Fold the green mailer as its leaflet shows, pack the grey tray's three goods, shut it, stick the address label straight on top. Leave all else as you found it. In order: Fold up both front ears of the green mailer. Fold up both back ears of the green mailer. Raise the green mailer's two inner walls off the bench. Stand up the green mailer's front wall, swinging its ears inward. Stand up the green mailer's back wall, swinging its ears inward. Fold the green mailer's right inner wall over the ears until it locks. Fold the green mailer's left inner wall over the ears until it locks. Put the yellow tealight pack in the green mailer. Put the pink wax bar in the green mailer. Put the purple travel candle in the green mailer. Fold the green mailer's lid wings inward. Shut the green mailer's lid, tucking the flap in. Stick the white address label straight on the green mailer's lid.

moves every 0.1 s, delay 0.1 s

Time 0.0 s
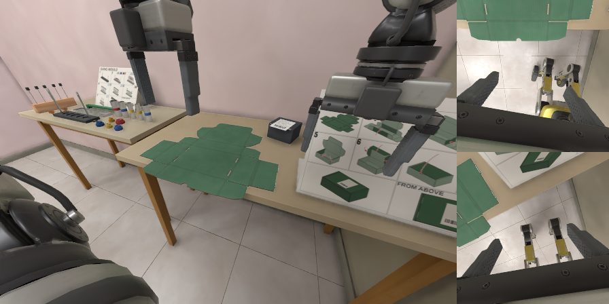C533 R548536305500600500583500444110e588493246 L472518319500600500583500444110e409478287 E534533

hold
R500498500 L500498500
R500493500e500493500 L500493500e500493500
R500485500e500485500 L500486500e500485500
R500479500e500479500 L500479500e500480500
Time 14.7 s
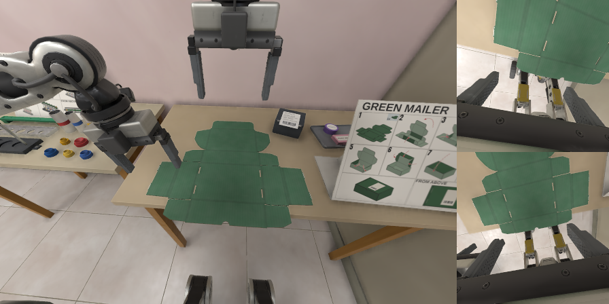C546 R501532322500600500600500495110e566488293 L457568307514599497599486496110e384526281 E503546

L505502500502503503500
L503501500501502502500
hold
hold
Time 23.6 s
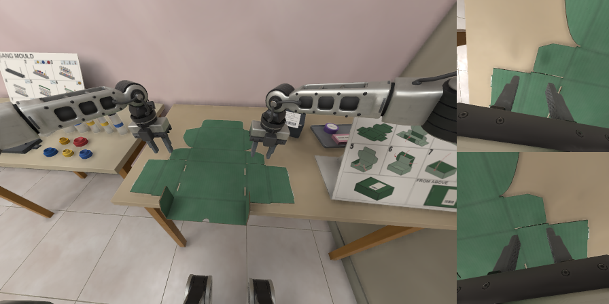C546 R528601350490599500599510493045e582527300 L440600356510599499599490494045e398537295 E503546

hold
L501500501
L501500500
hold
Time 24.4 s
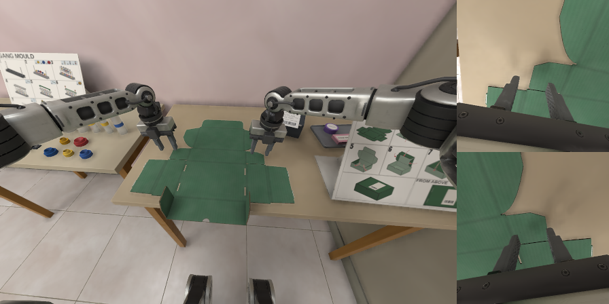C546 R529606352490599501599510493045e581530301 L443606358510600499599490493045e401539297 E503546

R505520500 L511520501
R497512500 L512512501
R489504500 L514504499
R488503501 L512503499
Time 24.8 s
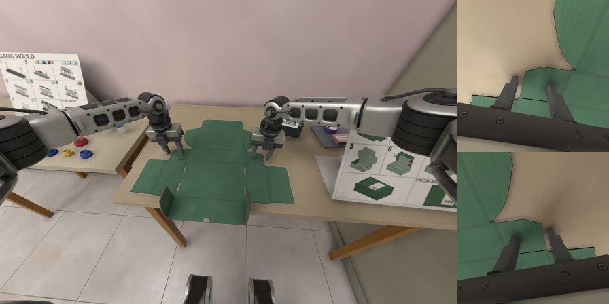C546 R529610353492600501599508492046e579532302 L446610359509600500599491493046e404541299 E503546

R491499500 L508499499
R489485500501499506500 L510485499499501494500
R486471501501499511500 L513471499499501490500
R485472500501500512500 L515472498500501489500
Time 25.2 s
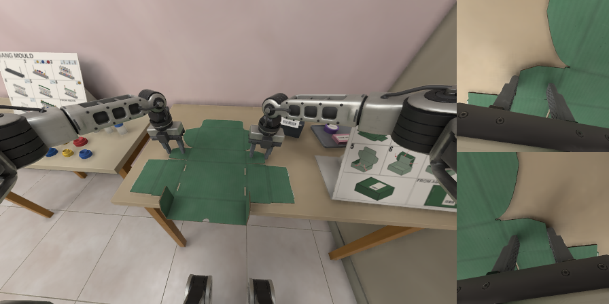C546 R527604353487599501599513492047e581530301 L448604358513599499599487493047e403539298 E503546

R489486499501500509500 L511487499500501491500
R504503498e512502495 L495505500
R517513497e515504493 L482513501e493503495
R517510499 L483510501e494500495
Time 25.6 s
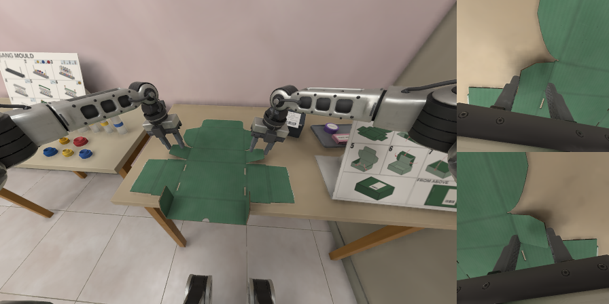C546 R530604352480598502598520492045e586530298 L444604359520598498598480492045e400540296 E503546

R507502499 Le498501498
hold
L499500500
R500502500 L500501500
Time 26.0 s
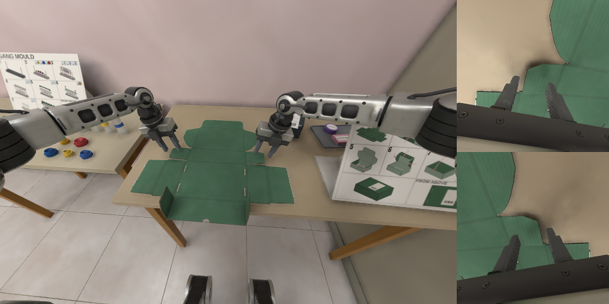C546 R531604352480598502598521492045e587531298 L444604359521598499598479492045e400540296 E503546

R498510501 L502509500
R495517501 L504517500
R491513501 L509513500
R488502501 L513502499
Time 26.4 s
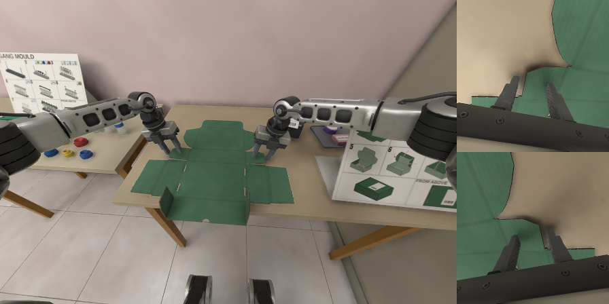C546 R529609352480598502598520492046e585533299 L446609358521598498598479492046e401542296 E503546

R484487501 L515487499
R483476501500500501500 L516476499
R473471501 L527472498
R463476502 L536477497
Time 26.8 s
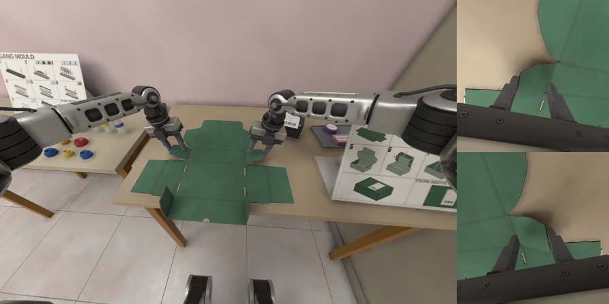C546 R523601353480598502598520492046e581530301 L452600359519598499598481493046e403539299 E503546

R458487503500499502500 L541488497499500498500
R460494503500500503500 L540495497499500497500
R462505502501500508500 L538505497499500492500
R466515503501500512500 L534514498499500488500
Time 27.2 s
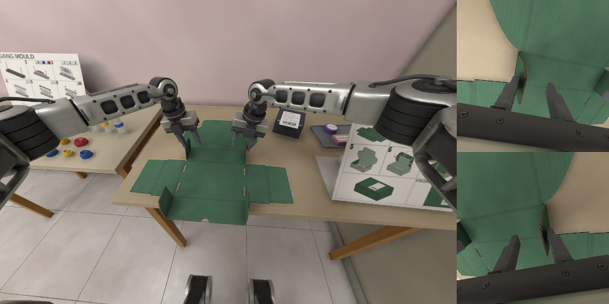C546 R504599354472596502596528493045e571531304 L471599357528596497596472493045e410540302 E503546

R476523503501500513500 L524523498499500487500
R486525502501500512500 L515525499500500488500
R494516501501500507500 L506517499500500493500
R498506500 L502506500500500497500
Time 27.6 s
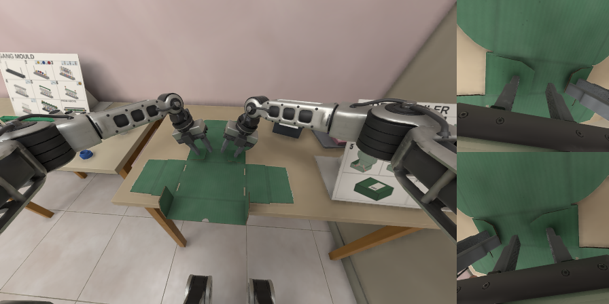C546 R499606355460592503591540493046e570539304 L476606357540592498591460493045e411547302 E503546

R498505500500500501500
R500502500500500500500 L500503500499500500500
R508490499499500497500 L492491500500500504500
R518475498499500492500e508475501 L482476501500500508500e492479501
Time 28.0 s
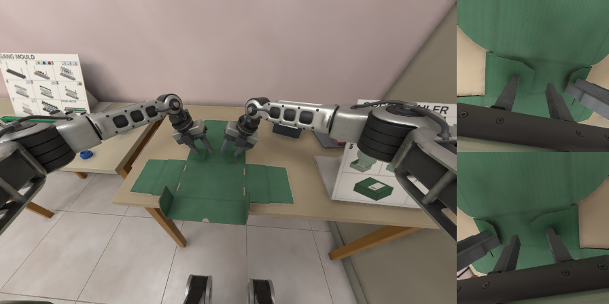C546 R500604354462592503592538493045e571538303 L475605356538593497592462493045e410545301 E503546

R529463498499500487500 L471463503501500513500
R536462497499500484500 L464462503501500516500
R544472496498500484500 L456471502501500516500
R549483492498500486500 L450483499501500514500
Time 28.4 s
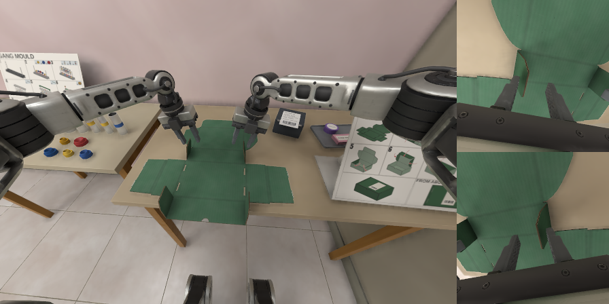C546 R518589353485599501599515492045e576524302 L457589357515599499599485493045e406534301 E503546

R547496481499500491500 L450496489501500509500
R542505471500500496500 L455505478500500504500
R537510465 L458510471
R534512463e541497475 L460513468
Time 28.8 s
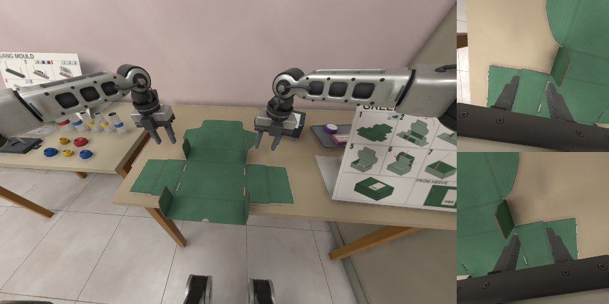C546 R535591340490600501599510492045e592521295 L437591348509600499599491493045e392533291 E503546

R533515462 L461515468
R531518463 L464518469
R524524469 L472524473
R516528477 L481527479
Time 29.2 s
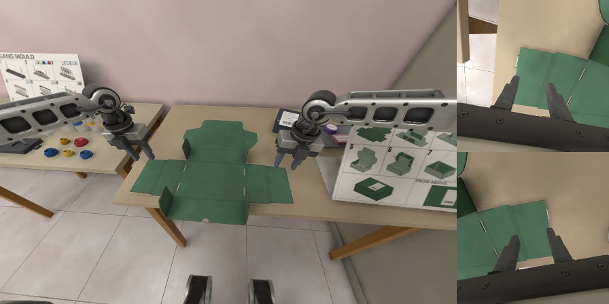C546 R546599327490600501599510492045e607523284 L424599336509600499599491493045e380534276 E503546

R507519487 L491519489
R502506496
R500500500 L500500500
hold
R500501500 L500501500
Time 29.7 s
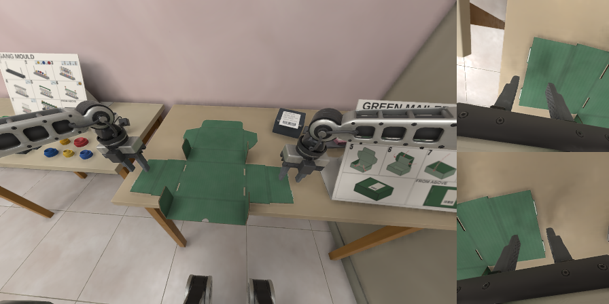C546 R548604323490600501599510492045e608525282 L422604333509600499599491493045e379535274 E503546

R499507501 L500507501
R497514501 L501514501
R496518501 L502517501500501500500
R496517500 L502517501
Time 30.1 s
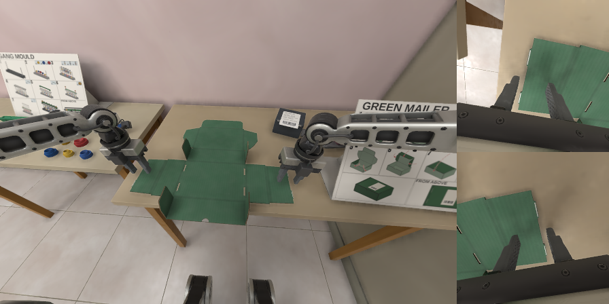C546 R547610324491600501599509492045e607527284 L422609333509600499599491492045e380537275 E503546

R492510501 L508510500
R488504501 L512503499
R487503501 L511503499
R490499501 L508499500
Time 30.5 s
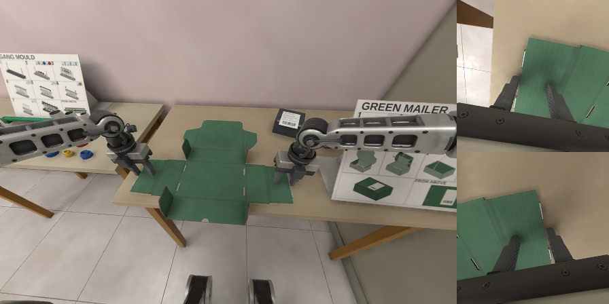C546 R545610324493600501599507492047e604528287 L425610334507600499599493492047e381538276 E503546

R490485501500500507500 L510485499499500494500
R487471501501500511500e510489490 L514471499499500489500
R486472500502499511500 L515473499500501489500
R489486500501499509500 L512487499500501491500
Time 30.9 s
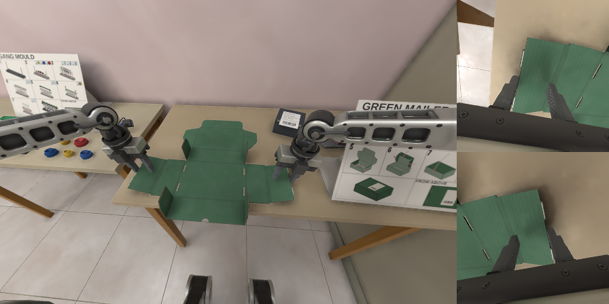C546 R543603325484599502598516492047e607525284 L427602334515599499599485493047e379536275 E503546

R505504499 L496504500
R518512498 L483512501
R517510498 L484510501
hold
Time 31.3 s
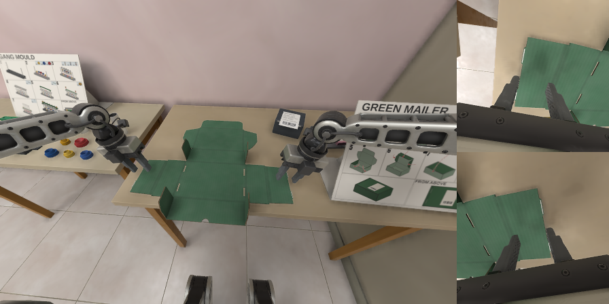C546 R548605324480598501598520492045e611528279 L422605334520598499598480492045e378537272 E503546

hold
hold
R499506500500500497500 L500506500500500503500
R498513500500500494500 L501513500500500506500
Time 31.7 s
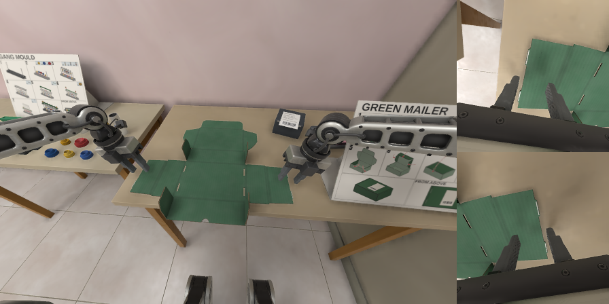C546 R548607324482598502598518493045e611528280 L422607334517598499598483492045e378537272 E503546

R498516500499500492500 L502516500500500508500
R497514501499500493500 L503514499501500507500
R492508501500500496500 L508509498501500505500
R487504501500500498500 L512504499
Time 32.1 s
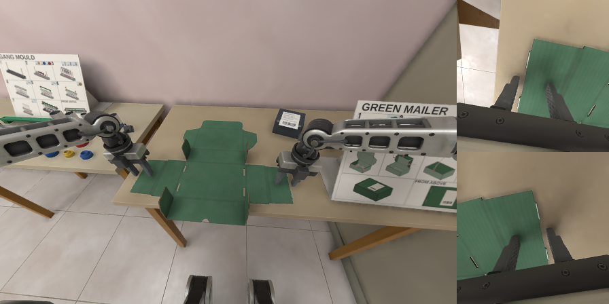C546 R547611324491600501599509492046e606529285 L423611334508600500599492493046e380538275 E503546

R488503501 L512502499
R491499501500500503500 L508499499499500497500
R492488500501500509500 L508488499499500491500
R489476500502499516500 L510476499499501485500
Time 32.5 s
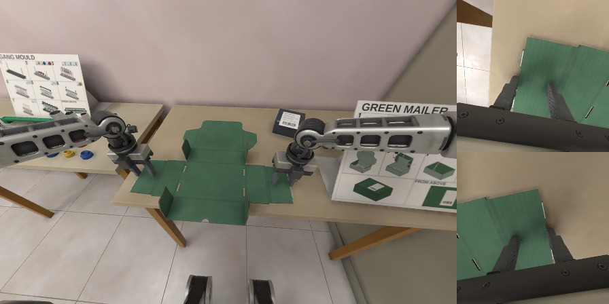C546 R544608324487599501599513492048e606528285 L425608333513599499599487493048e380538275 E503546

R487473501502499519500 L514474499499501482500
R484479501501499519500 L517480499499501481500
R482488501501500519500 L519489499498501480500
R479493501502500519500 L521494499498501481500
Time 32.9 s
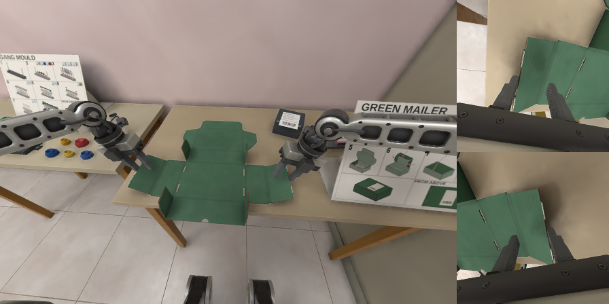C546 R541601325467594502594533492047e612529278 L429600333534594497594466493046e378537271 E503546

R486498501501500513500 L513498500499500488500
R494498501
hold
hold
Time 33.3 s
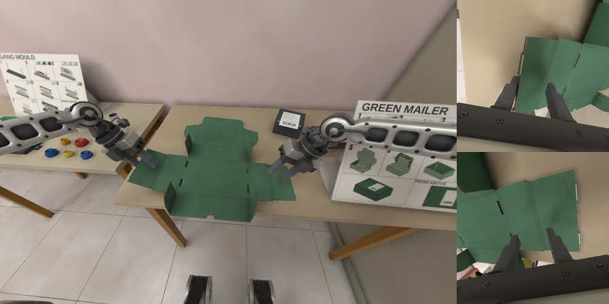C546 R537600325457590503590543493045e613531277 L432600333543590496590457493045e378538271 E503546

L500500500
R498500500
R487503502500499495500e487493517 L497501500500499501500
R474506505500499489500e472490532 L494503501500498502500e499497500
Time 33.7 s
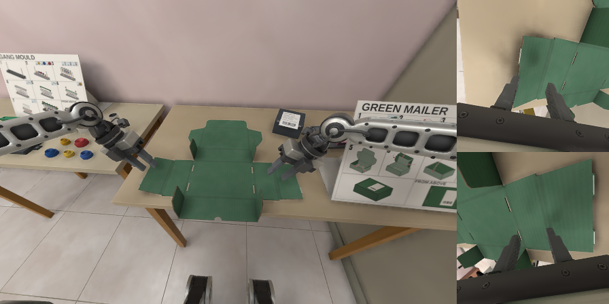C546 R535600325459591503591541493045e611529279 L431599333543590497590457493045e377537270 E503546

R466508507499499485500 L494506501500498502500
R463509507499499484500 L497507501501498502500
R462510507499499483500 L500509500
R462509507499499484500 L502508500
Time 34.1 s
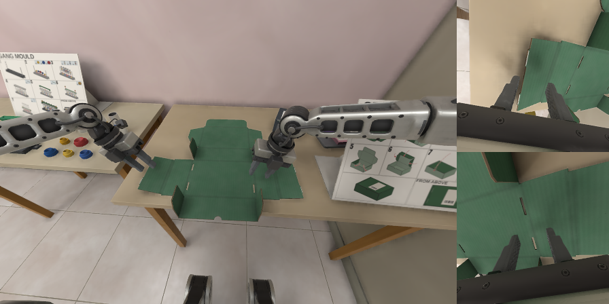C546 R520603328481598501598519494045e591526296 L430602333541591498591459496045e377536270 E503546

R468512505500499487500 L503508500
R475516503500499490500 L503507500
R481518502500499493500 L503506500
R485517501500500495500 L504506500
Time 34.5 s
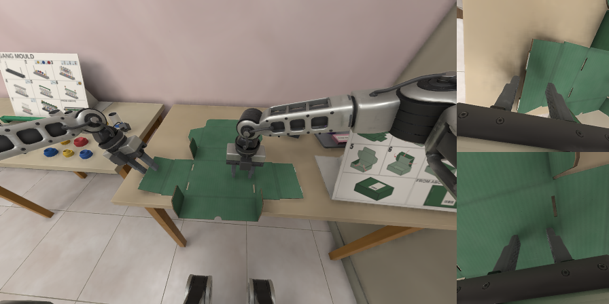C546 R507610330499600500600501495046e571528304 L432605333541591498591459495045e378538271 E503546

R491510500 L509504499
L514500500
L519494500499500501500
L521491500500500503500
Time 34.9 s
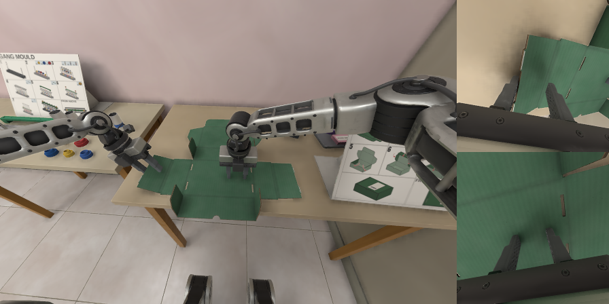C546 R506610330500600500600500495044e568529305 L436605333539592498592461496046e379538273 E503546

L519498500500500505500
L515508500500500507500
L509508500500500505500
hold
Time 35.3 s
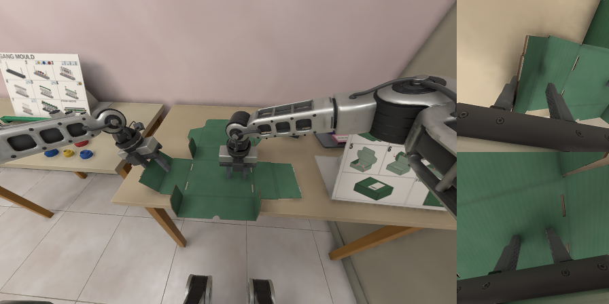C546 R506610330500600501600500495044e568529305 L442606333531595499595469496046e382538278 E503546

hold
hold
hold
L499501502500500500460
L498501502500500500460
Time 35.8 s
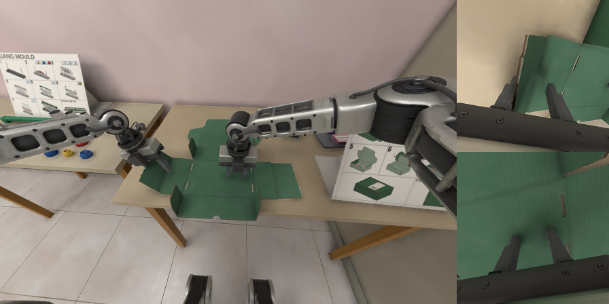C546 R506610330500600501600500495044e568529305 L442605333531595499595469496041e382538278 E503546

L499501502500500500475
R501507499
R507495499499500502500
R515482499499500503500 L496501502
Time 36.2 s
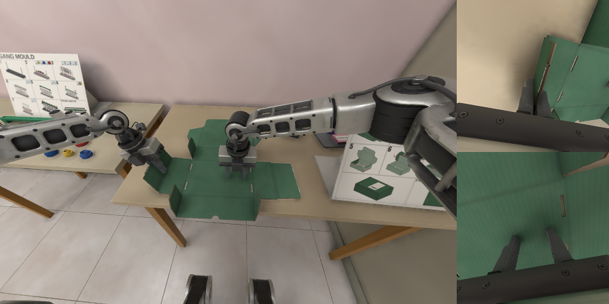C546 R507609330499600500600501495045e569528304 L442606333532595499595468495002e382538277 E503546

R528477498501500504500 L491500500500500501500
R539484496501500503500e541485486 L486500498500501501500
R546494495500501502500 L484500498
R548499494499501502500 L484501498
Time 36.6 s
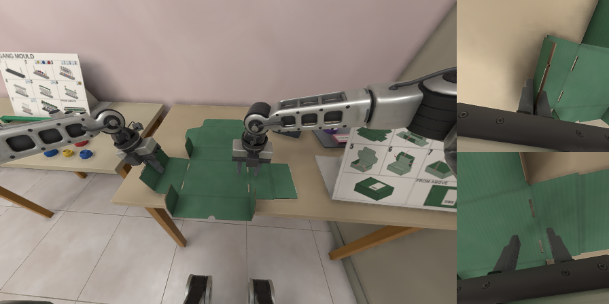C546 R519603329495600501600505495045e586523298 L438606333531595499595469494002e380538275 E503546

R549502493500500502500 L490501499500501500500
R548502493500500502500
R544502494500501502500
R537502495
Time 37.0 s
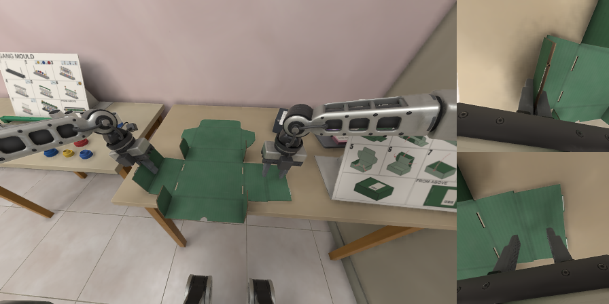C546 R542603326491600501599509494045e603524287 L434606332532595498595468494002e379538274 E503546

R522501497
hold
hold
hold
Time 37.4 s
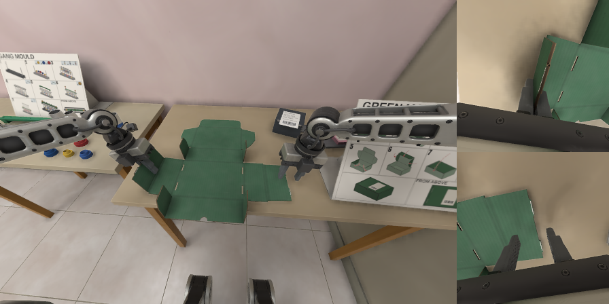C546 R548603325491600501599509494045e607524284 L434606332532595498595468494002e379538274 E503546

R498508501
R495515502
R494518502e492505508
R493516502500500501500
